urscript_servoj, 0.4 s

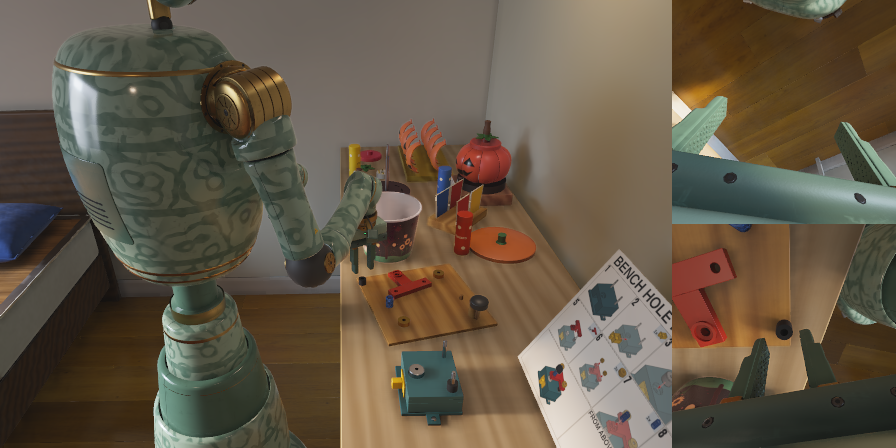R joints 6 14 -20 103 59 -126 -2, 350 -207 63, -1 0 -100, -93 36 1, 32. L joints 13 -1 -39 86 45 -116 77, 346 40 31, 0 0 -100, 0 100 0, 110. Torso joints 447. Base. Camera -468 -922 773, 63 62 -48, 69 -72 -3
servoj([0.1034, 0.2493, -0.3419, 1.7997, 1.0372, -2.2050, -0.0336]) # right
rq_move(180) # right
servoj([0.2349, -0.0162, -0.6720, 1.4949, 0.7769, -2.0249, 1.3486]) # left
rq_move(0) # left
set_torso([0.447])
set_base([0.000, 0.000, 0.0000])

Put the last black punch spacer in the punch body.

servoj([0.1039, 0.2526, -0.3560, 1.7688, 1.0017, -2.1398, -0.0663]) # right
set_base([0.000, 0.000, 0.0005])
